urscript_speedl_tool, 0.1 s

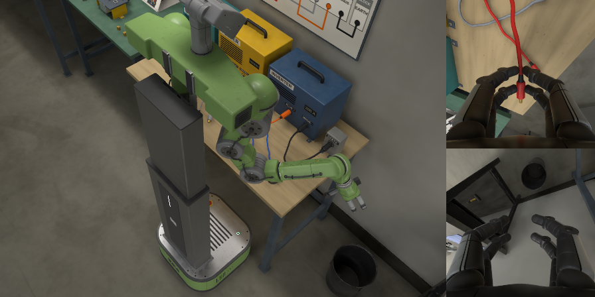R 537 1366 737, 48 87 -11, -21 23 95, 36, tips 18 -26 147, 18 26 146, -18 26 146, -18 -26 146. L -190 1380 1472, -3 97 24, -46 20 -86, 3, tips 19 9 148, 18 -10 147, -18 -12 146, -18 14 146. Base. Camera 2337, 1 81 59, 100 -1 0

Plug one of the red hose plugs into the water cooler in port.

speedl(in_tool([0.000, 0.000, 0.000, 0.00, 0.00, 0.00]), a=5) # right
rq_move(181) # right
set_thumb([0.000, 0.000, 0.000]) # right
set_index([0.000, 0.000, 0.000]) # right
set_middle([0.000, 0.000, 0.000]) # right
set_ring([0.000, 0.000, 0.000]) # right
speedl(in_tool([-0.028, -0.075, -0.051, 0.22, -0.14, 1.01]), a=5) # left
rq_move(255) # left
set_thumb([0.000, 0.000, 0.000]) # left
set_index([0.000, 0.000, 0.000]) # left
set_middle([0.000, 0.000, 0.000]) # left
set_ring([0.000, 0.000, 0.000]) # left
set_base([0.000, 0.000, 0.00])
